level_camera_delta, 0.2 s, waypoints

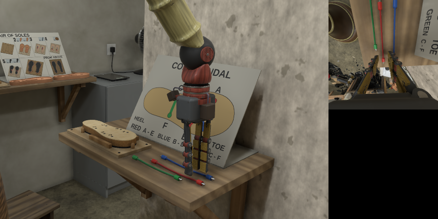R 91 360 799, 4 100 -3, 72 0 70, 30. Camera 407, 1 26 96, 100 -4 0

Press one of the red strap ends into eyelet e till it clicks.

R500500500499500500500
